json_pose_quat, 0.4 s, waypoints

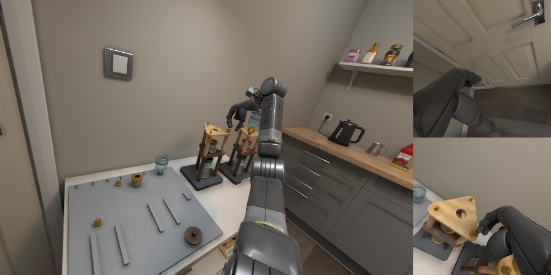R 259 -769 308, 3 -2 -100, 87 -50 3, 23, tips 15 27 125, 23 62 123, 6 67 125, -10 40 66, -22 39 60. L 567 82 382, 0 0 -100, -100 0 0, 96, tips 15 12 123, 21 -106 124, 4 -106 125, -13 -107 122, -28 -104 102. Base. Head -68 17. Camera 159 -85 498, 27 -89 -37, -90 -37 23
{"right": {"position": [0.259, -0.769, 0.308], "rotation": [0.017, 0.866, 0.501, 0.006], "gripper": 0.023, "thumb": [0.015, 0.027, 0.125], "index": [0.023, 0.062, 0.123], "middle": [0.006, 0.067, 0.125], "ring": [-0.010, 0.040, 0.066], "little": [-0.022, 0.039, 0.060]}, "left": {"position": [0.567, 0.082, 0.382], "rotation": [0.001, 0.707, -0.708, 0.000], "gripper": 0.096, "thumb": [0.015, 0.012, 0.123], "index": [0.021, -0.106, 0.124], "middle": [0.004, -0.106, 0.125], "ring": [-0.013, -0.107, 0.122], "little": [-0.028, -0.104, 0.102]}, "base": [0.000, 0.000, 0.000], "head": [-1.189, 0.297]}

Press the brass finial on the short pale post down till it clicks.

{"right": {"position": [0.259, -0.769, 0.306], "rotation": [0.022, 0.865, 0.500, 0.007], "gripper": 0.028, "index": [0.025, 0.074, 0.128], "ring": [-0.010, 0.040, 0.065], "little": [-0.021, 0.039, 0.060]}, "left": {"rotation": [0.000, 0.707, -0.707, -0.001]}, "head": [-1.186, 0.298]}
